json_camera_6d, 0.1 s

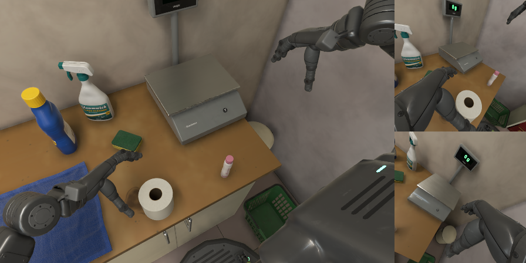R 234 -149 597, -5 56 83, -50 -73 46, 96, tips 15 -12 123, 21 106 124, 4 106 125, -13 107 122, -28 104 102. L -151 129 598, 68 40 62, 2 83 -55, 96, tips 15 27 114, 21 -121 115, 4 -121 116, -13 -121 113, -28 -118 91. Camera 738, 5 -56 -83
{"right": {"position": [0.234, -0.149, 0.597], "rotation": [-0.864, 0.392, -0.316, -0.501, -0.731, 0.464], "gripper": 0.096, "thumb": [0.015, -0.012, 0.123], "index": [0.021, 0.106, 0.124], "middle": [0.004, 0.106, 0.125], "ring": [-0.013, 0.107, 0.122], "little": [-0.028, 0.104, 0.102]}, "left": {"position": [-0.151, 0.129, 0.598], "rotation": [0.737, -0.387, -0.554, 0.019, 0.832, -0.555], "gripper": 0.096, "thumb": [0.015, 0.027, 0.114], "index": [0.021, -0.121, 0.115], "middle": [0.004, -0.121, 0.116], "ring": [-0.013, -0.121, 0.113], "little": [-0.028, -0.118, 0.091]}}

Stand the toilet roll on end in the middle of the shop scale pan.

{"right": {"position": [0.234, -0.149, 0.598], "rotation": [-0.864, 0.392, -0.315, -0.501, -0.731, 0.464], "gripper": 0.096, "thumb": [0.015, -0.012, 0.123], "index": [0.021, 0.106, 0.124], "middle": [0.004, 0.106, 0.125], "ring": [-0.013, 0.107, 0.122], "little": [-0.028, 0.104, 0.102]}, "left": {"position": [-0.153, 0.136, 0.606], "rotation": [0.737, -0.377, -0.561, 0.002, 0.831, -0.556], "gripper": 0.096, "thumb": [0.015, 0.027, 0.115], "index": [0.021, -0.120, 0.115], "middle": [0.004, -0.121, 0.116], "ring": [-0.013, -0.122, 0.112], "little": [-0.028, -0.118, 0.091]}}
